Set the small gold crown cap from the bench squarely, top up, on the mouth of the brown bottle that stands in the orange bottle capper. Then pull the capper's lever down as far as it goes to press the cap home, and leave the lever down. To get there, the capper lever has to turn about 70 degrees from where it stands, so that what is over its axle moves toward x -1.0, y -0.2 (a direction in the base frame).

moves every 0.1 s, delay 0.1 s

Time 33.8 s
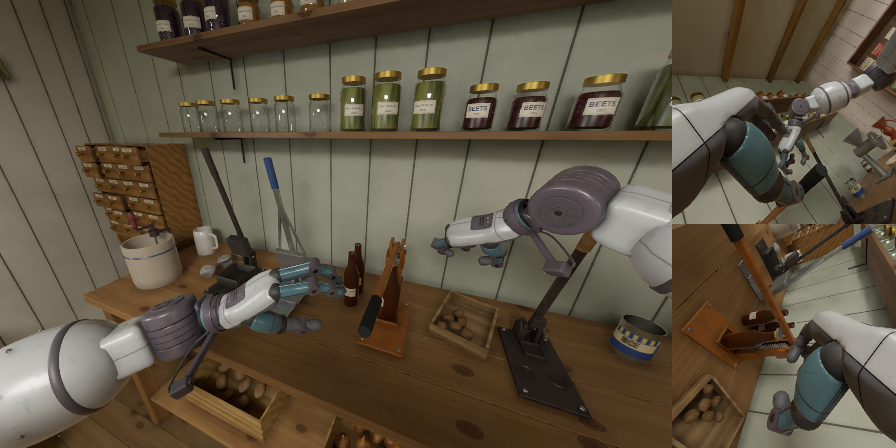C521 R579572374532579552415500552031t524523635i524593636m509554593e646549242 L495574333590535525461591511081t521493653i530392655m506392654e341595268

hold
hold
hold
hold
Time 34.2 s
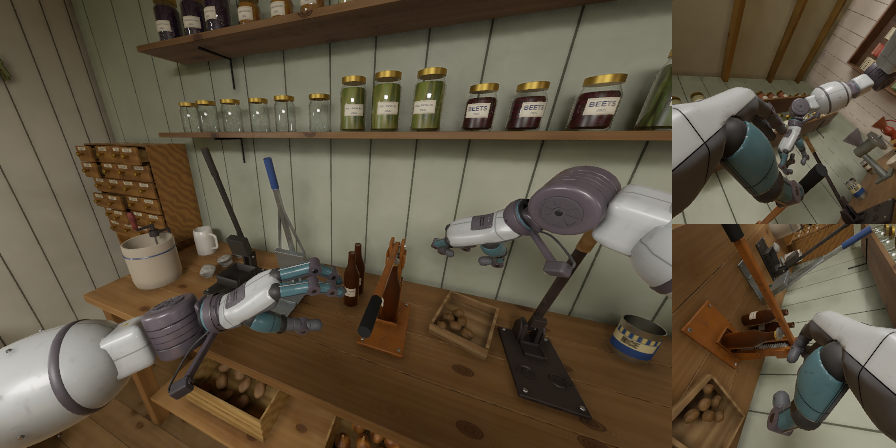C521 R579572374532579552415500552031t524523635i524593636m509554593e646549242 L495574333590535525461591511081t521493653i530392655m506392654e341595268

hold
hold
hold
hold
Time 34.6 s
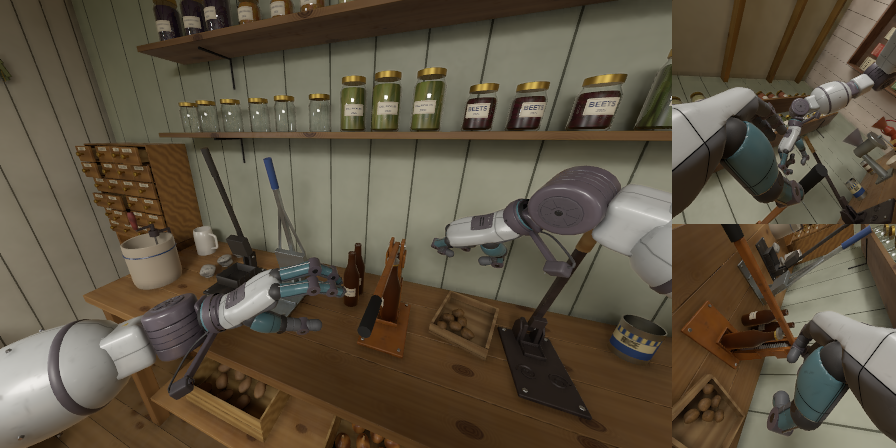C521 R579572374532579552415500552031t524523635i524593636m509554593e646549242 L495574333590535525461591511081t521493653i530392655m506392654e341595268

done
